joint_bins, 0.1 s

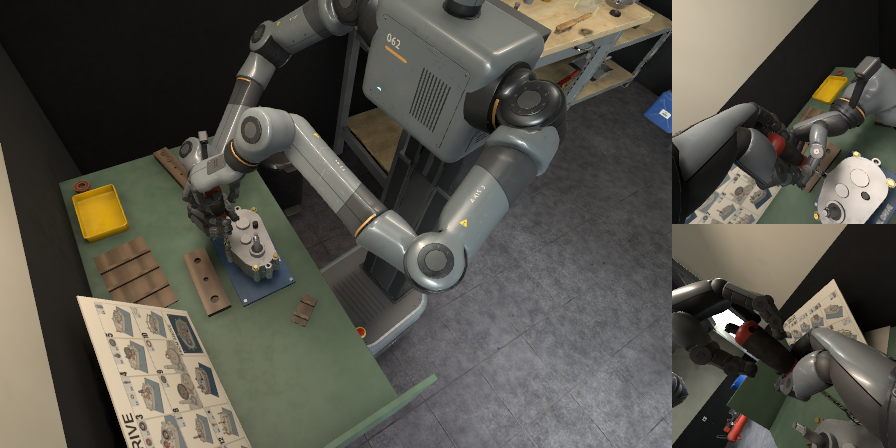R joints 17 51 -51 83 -9 47 139, 507 -92 1085, -31 95 -1, 95 31 0, 4, tips 17 36 124, 24 57 125, 6 57 125, -14 57 121. L joints 58 27 -66 110 33 -79 61, 514 -115 1139, -1 -1 -100, -88 47 0, 41, tips 17 -18 124, 26 -76 124, 6 -76 124, -13 -40 66. Torso joints 843. Base. Camera 698 392 1807, -42 -39 -82, -77 62 10

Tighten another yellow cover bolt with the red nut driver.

128 128 128 128 128 128 128 9 128 128 128 128 128 128 128 128 128 128 128 128 128 128 128 128 128 127 129 109 128 128 128 128 128 128 128 128 128 128 128 128 128 128 128 128
